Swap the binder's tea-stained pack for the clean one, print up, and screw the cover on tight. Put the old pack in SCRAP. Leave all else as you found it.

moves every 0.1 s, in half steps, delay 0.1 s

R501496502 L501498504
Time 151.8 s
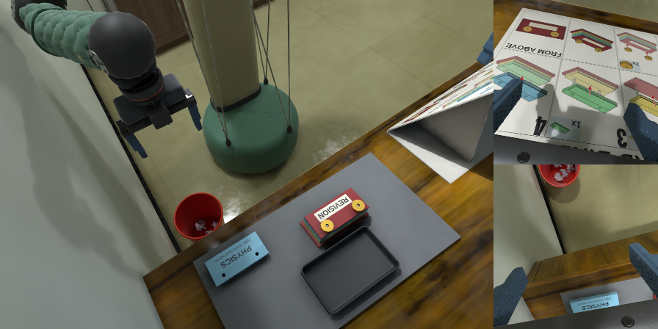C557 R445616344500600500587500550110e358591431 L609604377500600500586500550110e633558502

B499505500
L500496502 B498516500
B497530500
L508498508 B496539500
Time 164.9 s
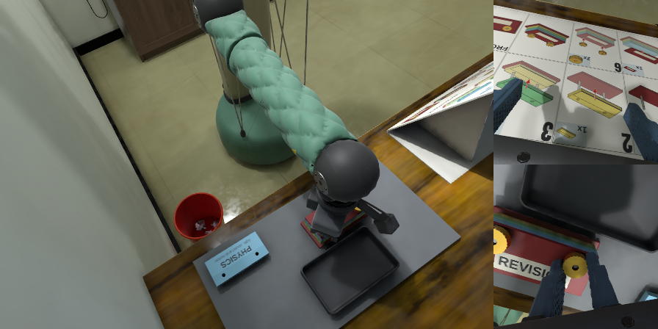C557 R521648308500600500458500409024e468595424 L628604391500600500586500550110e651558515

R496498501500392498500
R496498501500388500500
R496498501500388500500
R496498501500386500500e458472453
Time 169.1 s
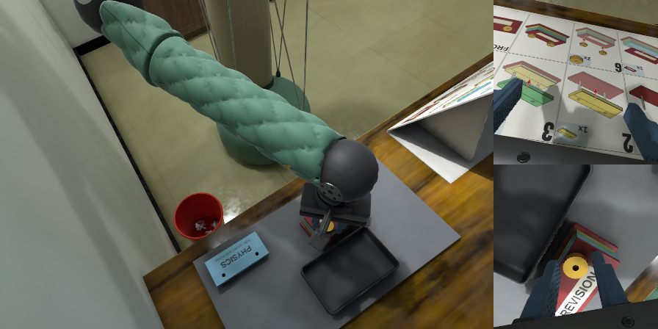C557 R521648307500600500408500540035e426567390 L628604391500600500586500550110e651558516

R501500502500612500500
R500496502500612502500
R499496504500614502500
R500498502500610500500
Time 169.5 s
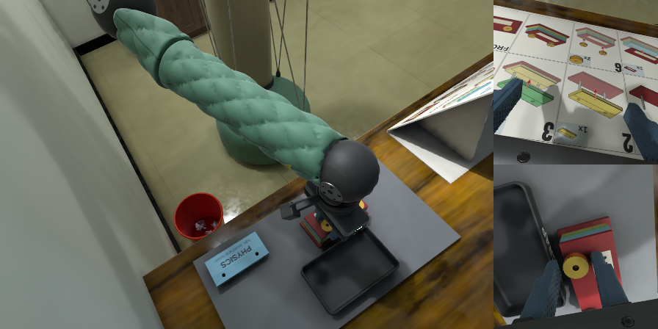C557 R521648308500600500459500591035e429572394 L628604391500600500586500550110e651558516

R498498501500610500500
R499498504500614500500
R500496502500612500500
R501496502500612500500
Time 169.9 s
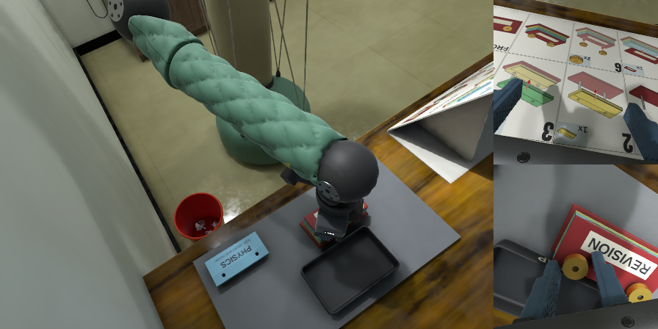C557 R521648308500600500540499592035e433578399 L628604391500600500586500550110e651558516

R500496502500610502500
R499498504500614502500
R500498502500612500500
R500496500498610500500
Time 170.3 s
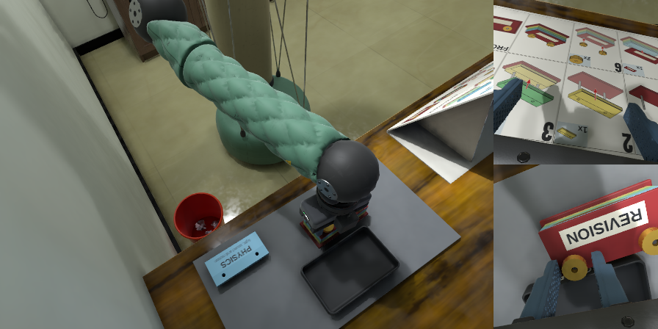C557 R521648308500600500595500532035e439584405 L628604391500600500586500550110e651558516

R500496502500610502500e551512519
R499496504500612502500
R500496502500612500500
R500498502500614500500
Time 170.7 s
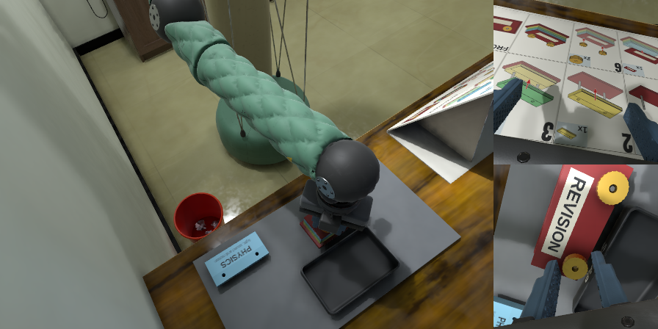C557 R521648308500600500583500444035e449591413 L628604391500600500586500550110e651558516

R500498502500614502500
R500496502500614502500
R500496502498612501500e560500517
R500496502498612500500
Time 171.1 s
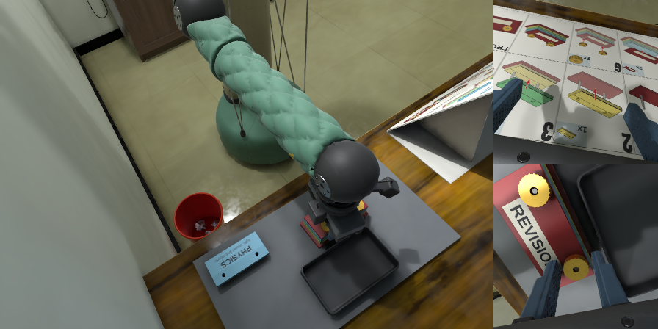C557 R521648308500600501523501403035e458593418 L628604391500600500586500550110e651558516

R498496501500610500500
R500498502500584502500
R500496500500540502500
R498496500
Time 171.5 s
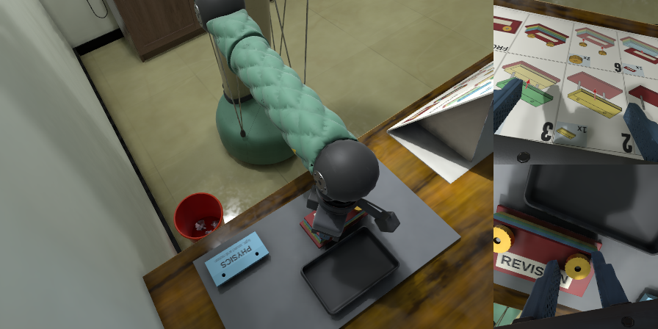C557 R521648308500600501457501410035e469595424 L628604391500600500586500550110e651558516

R496496499498500500481
hold
hold
hold
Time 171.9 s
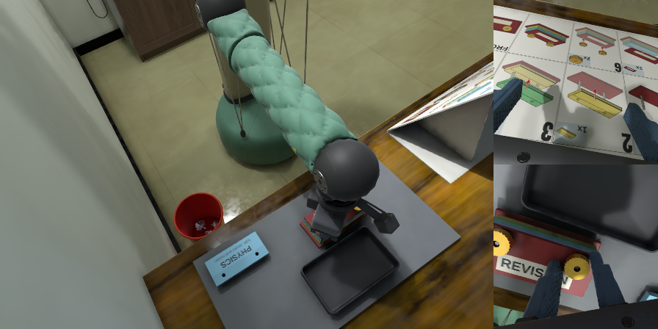C557 R521648308500600500457500410024e469595425 L628604391500600500586500550110e651558516

hold
R500498502500472500500
R500498502500426500500e468484463
R498498501500396500500
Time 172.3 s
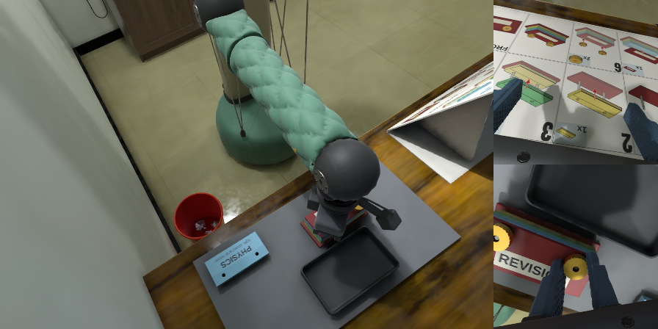C557 R521648308500600500470500404024e468595424 L628604391500600500586500550110e651558515

R496498501500388500500
R496498501500388500500
R496498501500386500500
R496498499500386500500
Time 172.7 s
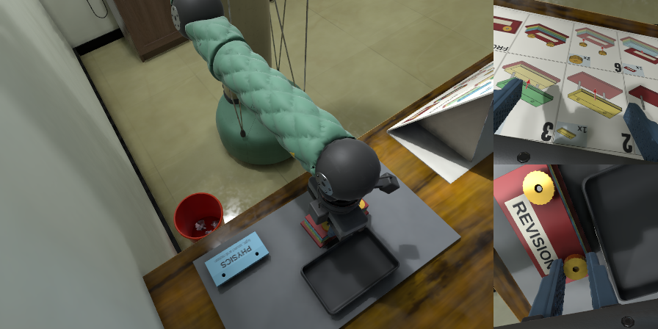C557 R521648308500600500550500413024e457593418 L628604391500600500586500550110e651558516

R496498499500386500500e464468452
R496498499500388500500
R496498501500390500500
R498498501500386500500
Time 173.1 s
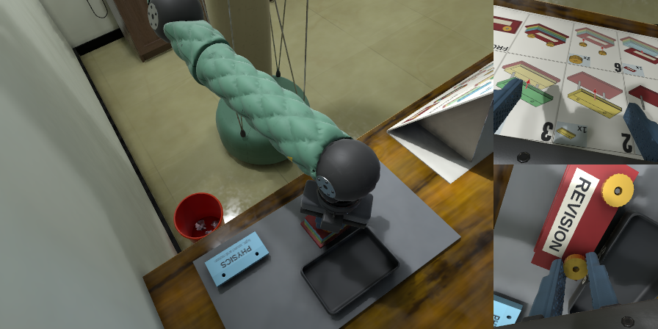C557 R521648308500600500598500478024e446589411 L628604391500600500586500550110e651558516

R498498501500386500500
R498498501500386500500
R498498501500386500500
R498498501498386500500
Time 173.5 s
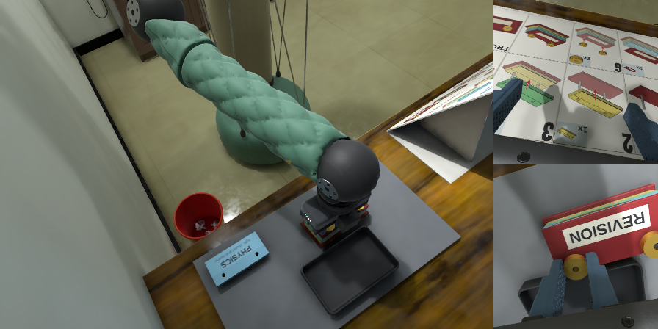C557 R521648308500600500581499558024e438584405 L628604391500600500586500550110e651558515

R498498501498388500500
R498498501500388500500
R498498501500390502500
R498498501498388501500
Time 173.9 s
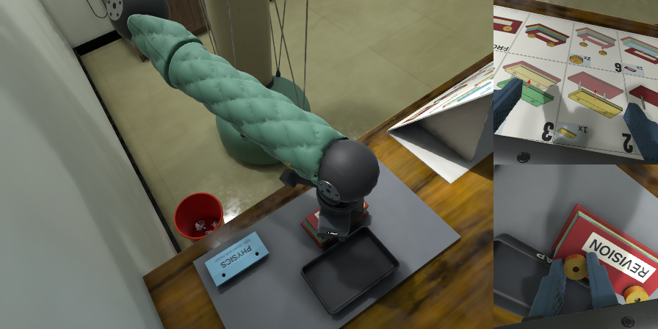C557 R521648308500600500502500600024e431576397 L628604391500600500586500550110e651558516

R498498501498388500500
R498498501500386500500
R498498501500388500500
R499498504500388500500
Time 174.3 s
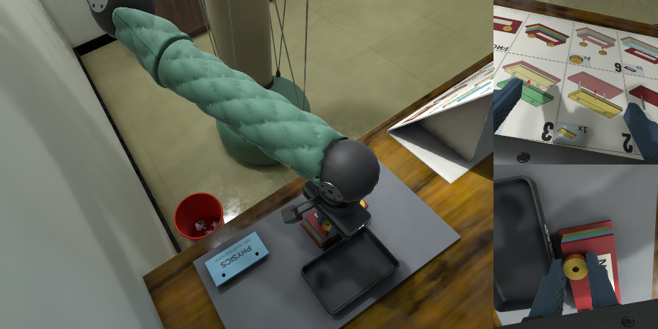C557 R521648307500600500435500576024e428571393 L628604391500600500586500550110e651558516

R497500503500388500511
R497500503500416500500
R497500503500460500500
hold
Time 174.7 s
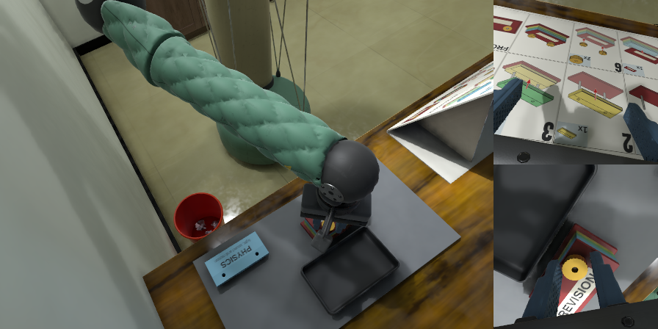C557 R521649308500600501401500517035e426566389 L628604391500600500586500550110e651558516

hold
R501494502498530500500
R501494502498574500500
R500496502500604500500
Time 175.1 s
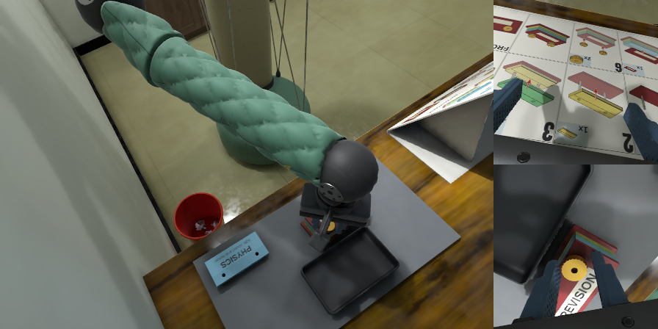C557 R521648307500600500405500531035e426566390 L628604391500600500586500550110e651558516

R500498502500614500500e536522513
R500498502500612500500
R500496502500612500500
R499498504500612500500
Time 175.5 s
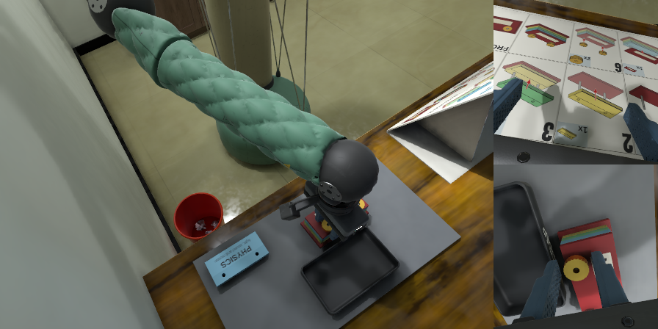C557 R521648308501600500468500595035e429573395 L628604391500600500586500550110e651558516

R500496502500612500500
R501498504500612500500
R500496502500614500500
R499498504502614500500
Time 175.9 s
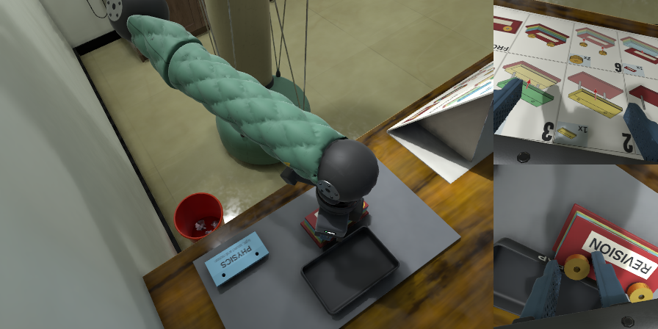C557 R521648308501600500539500592035e432578399 L628604391500600500586500550110e651558516

R500496502500612500500
R500496502500610502500
R500498502500612502500
R500496502500614500500
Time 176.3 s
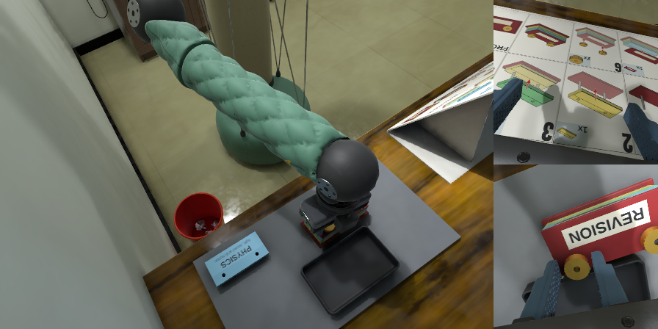C557 R521648308500600500594500533035e438584405 L628604391500600500586500550110e651558516

R499498504500612500500
R500496502500612500500e553512517
R500496502500612502500
R498496501500612502500
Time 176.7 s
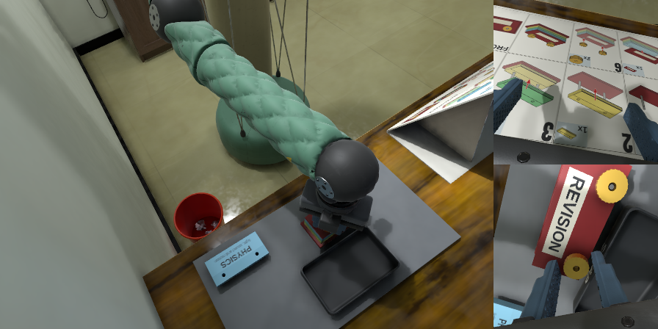C557 R521648307500600500583500444035e449590413 L628604391500600500586500550110e651558516

R500498502500614500500
R500498502498612500500
R500496502500612502500
R500496502500612502500e563496513
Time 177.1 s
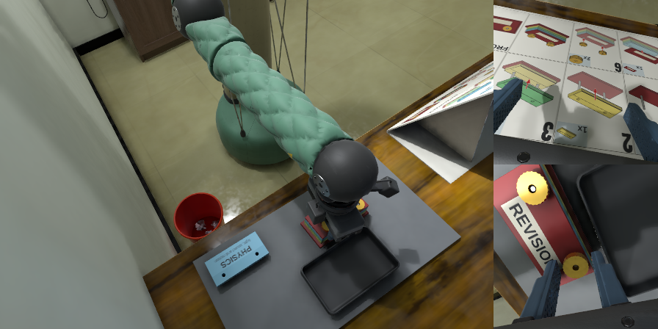C557 R521648308501600500524500403035e457594418 L628604391500600500586500550110e651558516

R500496500500610502500
R500496500498582501500
R501496502498538500500
hold
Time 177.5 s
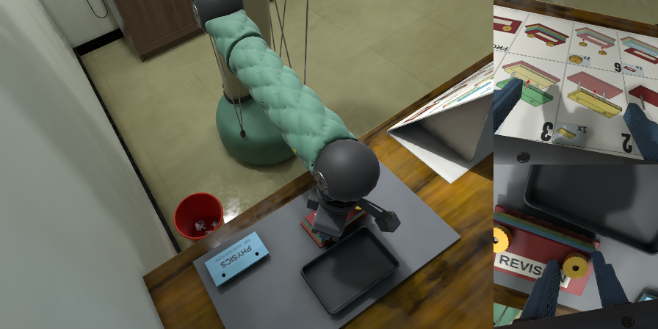C557 R521648308500600500457500410035e468595424 L628605391500600500586500550110e651558515

R496496499500500500481
hold
hold
hold
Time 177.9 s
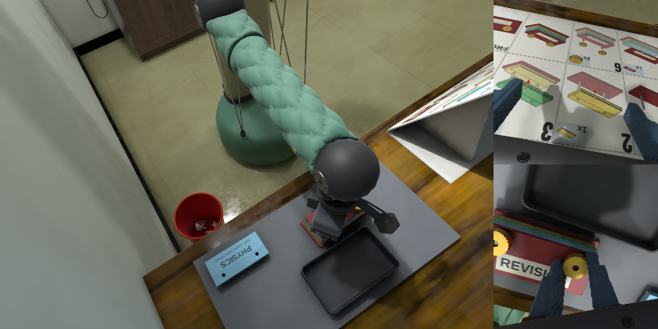C557 R521648308500600500456500410023e468595424 L628604391500600500586500550110e651558516

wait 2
R498498501500454500500
R498498501500408500500e460484459
R496498501500388500500
R496498501500388500500
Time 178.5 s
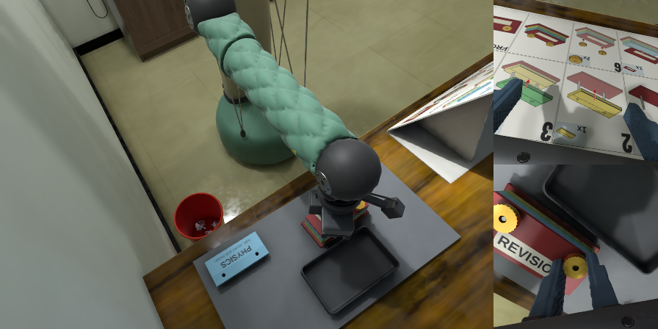C557 R521648308500600500498500400023e463594422 L628605391500600500586500550110e651558515

R496498501500386500500
R496498501500384500504
R496498501500386500500e462468454
R496498501500386500500
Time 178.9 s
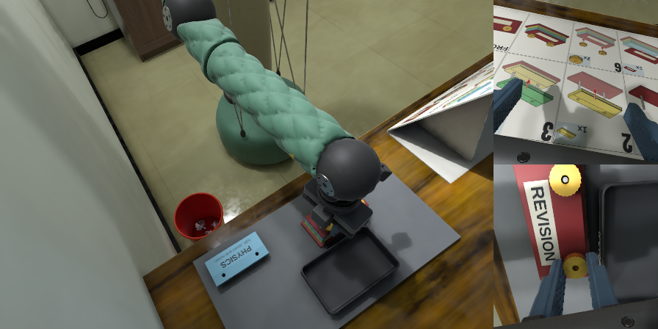C557 R521648308500600500573500431023e453592415 L628604391500600500586500550110e651558516

R496498501500386500500
R496498501500386500500
R498498501500388500500
R496498501500386500500
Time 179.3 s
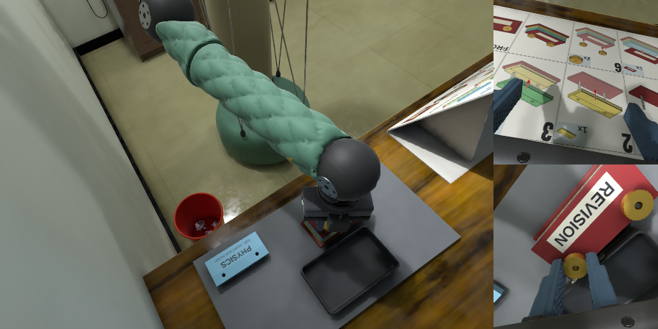C557 R521648308500600500600500507023e443587408 L628604391500600500586500550110e651558516

R496498501500384500500
R496498501500384500500
R496498501500386500500
R498498501500386500500
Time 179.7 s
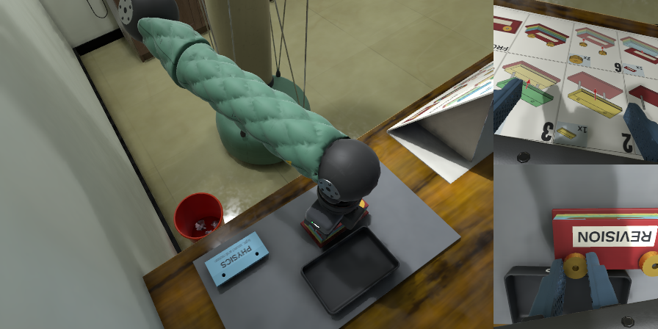C557 R521648308500600500554500584023e434580401 L628604391500600500586500550110e651558516

R498498501500386500500
R496498501498386500500
R496498501498386500500
R496498501500386502500
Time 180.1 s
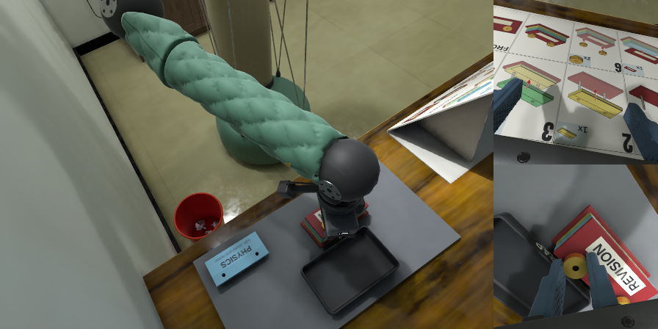C557 R521648308501600500483500599023e431575396 L628604391500600500586500550110e651558515

R498498501500388502500
R498496501498388500500
R498494501498386500500
R498492501500394500500
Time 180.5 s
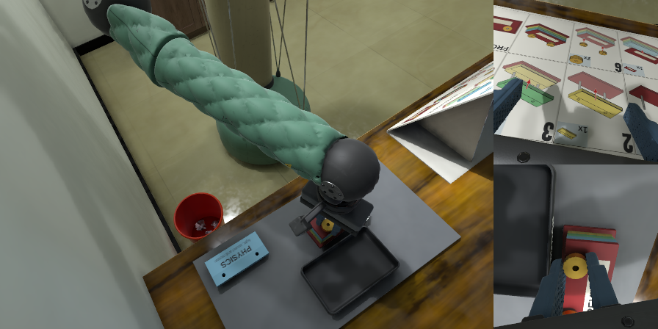C557 R521648308500600500411500545023e426568390 L628604391500600500586500550110e651558515

R498492501500432500500
hold
hold
R500496502
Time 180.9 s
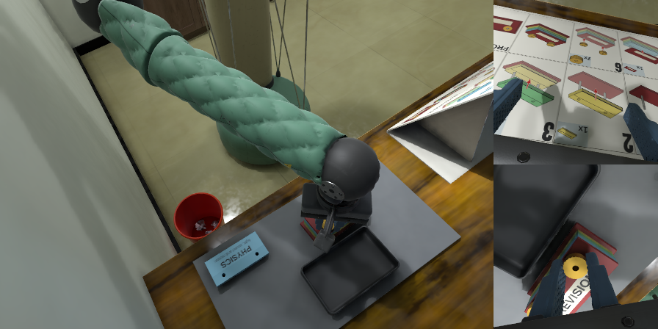C557 R521647308500600500401500517023e425565389 L628604391500600500586500550110e651558516

R500494502500502500500
R500480502500512500500
R496464501500526500500
R486460497500544500500
R477468492500560500500e507498498
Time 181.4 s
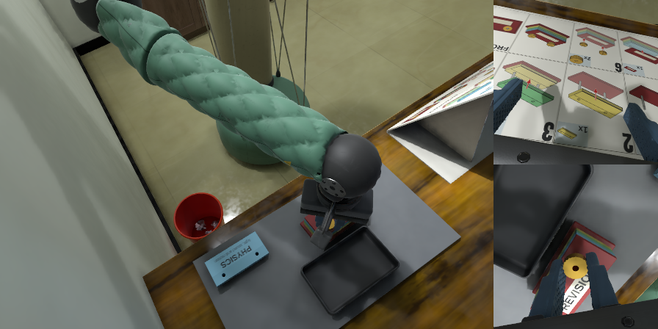C557 R521644307500600500403500526023e424565389 L628604391500600500586500550110e651558516

R466482488500576500500
R459492484500588500500
R458504486500594500500
R461512484500596500500
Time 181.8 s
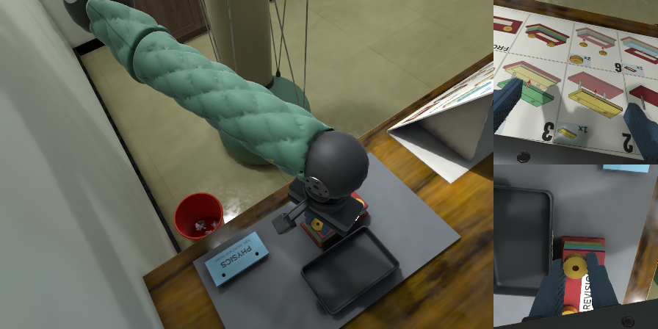C557 R514640305500600500430500572023e420566390 L628604391500600500586500550110e651558516

R464522487500596500500
R470530489500594500500
R475542492500594502500
R483550494500588502500
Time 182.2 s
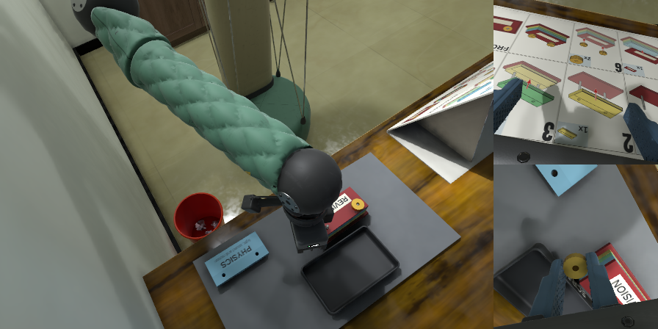C557 R506645301501600500494500600023e421572395 L628604391500600500586500550110e651558516

R488552499500574502500
R494546501498554500500
R498532501498532500500
R500520502498516500500
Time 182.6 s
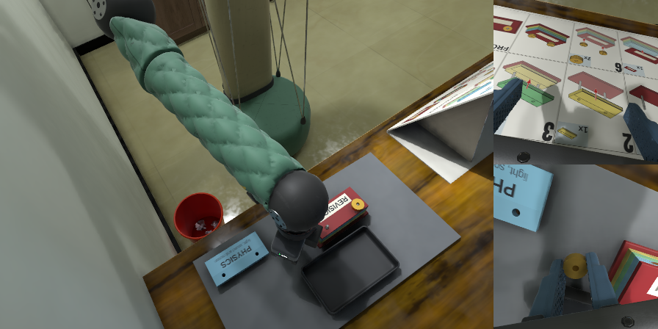C557 R503656300500600500546500589023e426577399 L628604391500600500586500550110e651558516

R499508504
hold
R500496502
hold
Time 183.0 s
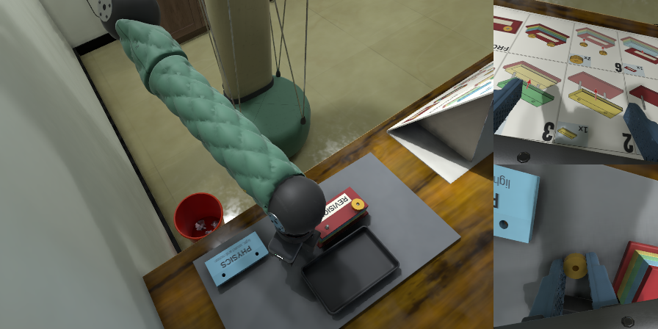C557 R503659300500600500553500585023e427578400 L628604391500600500586500550110e651558516

hold
hold
R500496502500500500521
hold
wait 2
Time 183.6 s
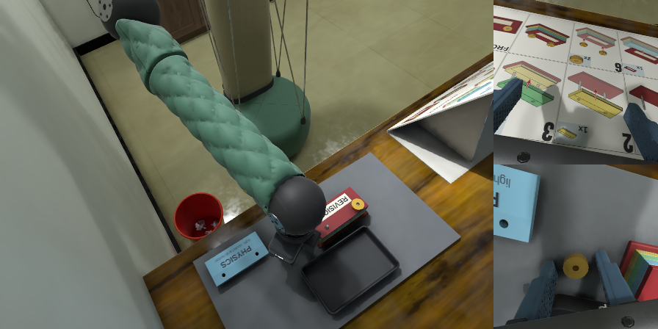C557 R503659300500600500553500585044e427578400 L628604391500600500586500550110e651558516

R500486502500506500500
R500466502500516500500
R500440502500530500500
R501416504500546500500
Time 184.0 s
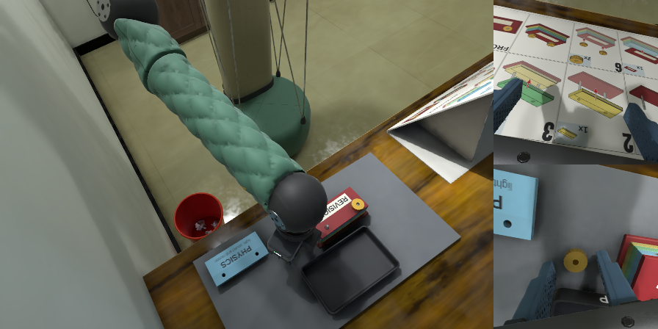C557 R503655300500600500559500580044e427578400 L628604391500600500586500550110e651558516

R516418512500564500500
R538448522500580500500
R556478530502590500516
R563492536502594500500e578524519
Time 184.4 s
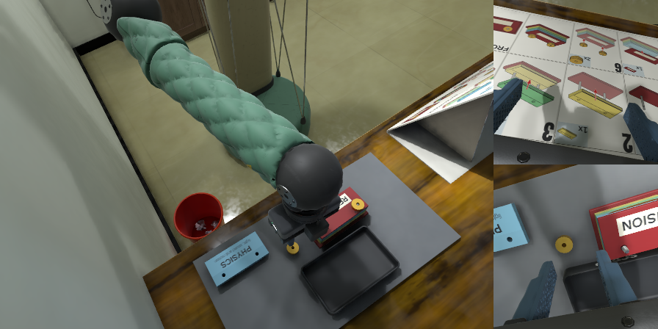C557 R510642304500600500594500533044e431582403 L627604391500600500586500550110e651558516

R567496539500596500500
R565498538500596500500
R563496536500596500500
R561496536500594502500
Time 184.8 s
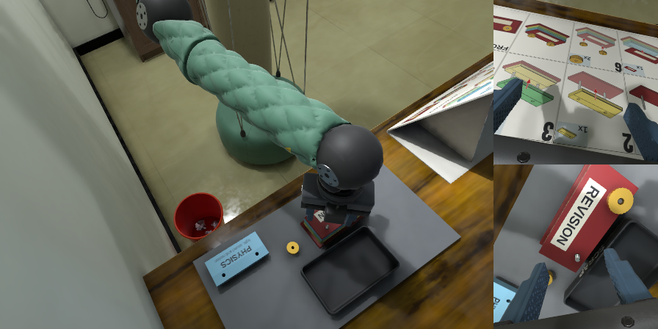C557 R524641311501600500593500464060e445589411 L628604391500600500586500550110e651558515

R563498536500592502500
R559498535500588500500
R549498528500574500500
R534498521498554501500
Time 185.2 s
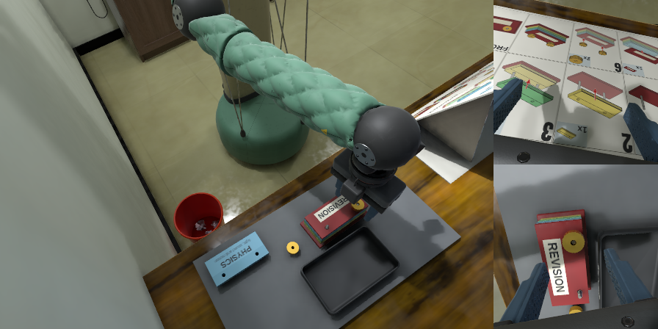C557 R537642317500600501554500416060e461593419 L628605391500600500586500550110e651558515

R520496511498534501500e535494500
R507498506e520490493
Re513488489
R498498501500500498500
